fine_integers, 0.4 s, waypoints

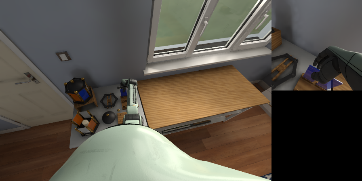R 749 -6 896, -1 21 -98, 100 5 0, 22, tips 19 35 149, 31 77 150, 8 77 151, -13 49 79. Base. Camera 101 -13 1787, 56 -10 -82, -18 -98 0
74943,-575,89641,-20568,-21575,-2097,2221,1919,3550,14916,3110,7686,15007,821,7675,15053,-1324,4869,7934,0,0,0

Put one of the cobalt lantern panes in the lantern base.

74955,-580,89128,-20601,-21580,-2111,2124,1925,3747,14865,3109,7588,15006,820,7528,15001,-1323,4869,7944,2,0,1
